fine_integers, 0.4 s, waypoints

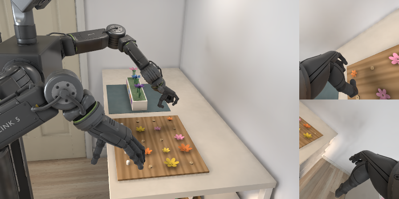R 360 -440 286, 0 0 -100, 100 0 0, 81, tips 13 -10 103, 18 89 104, 3 90 105, -11 90 102, -24 88 86. L 577 181 103, -1 1 -100, -90 -43 0, 30, tips 12 -10 91, 13 -69 92, 5 -36 62, -8 -34 56, -18 -33 50. Base. Camera 376 -924 661, 9 90 -42, 100 -8 4
36019,-44029,28593,-22204,-22199,23,8060,1253,-1035,10329,1775,8898,10427,330,8962,10528,-1055,8989,10218,-2367,8784,8576,57736,18140,10282,-26528,16800,165,3037,1245,-970,9091,1283,-6887,9165,542,-3646,6238,-798,-3365,5557,-1789,-3303,5005,0,0,0

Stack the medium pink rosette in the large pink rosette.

36008,-44060,28594,-22198,-22208,7,8060,1252,-1034,10329,1776,8898,10428,330,8961,10529,-1056,8989,10218,-2368,8783,8577,61495,5536,4835,-26920,16114,74,3043,1241,-966,9088,1267,-6847,9161,543,-3647,6248,-799,-3365,5562,-1762,-3263,4967,1,-3,-1
